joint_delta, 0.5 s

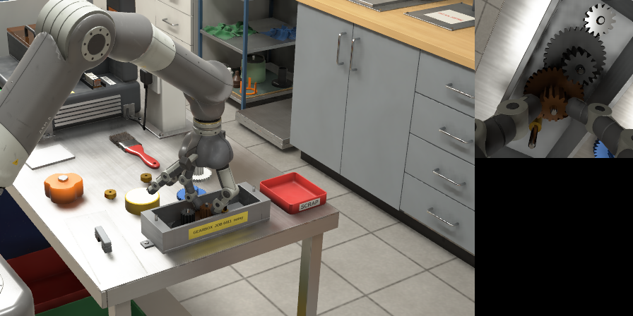R joints 4 33 19 94 -30 65 -112, 633 94 60, 0 0 -100, -39 92 0, 23, tips 0 -25 176, 30 125 157, 0 22 178, -30 120 161. Torso joints 742. Camera -233 -1142 919, 55 71 -44, 80 -60 2

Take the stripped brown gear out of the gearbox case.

R501493501496499513494483t500509498i500485512m500487495r500489508
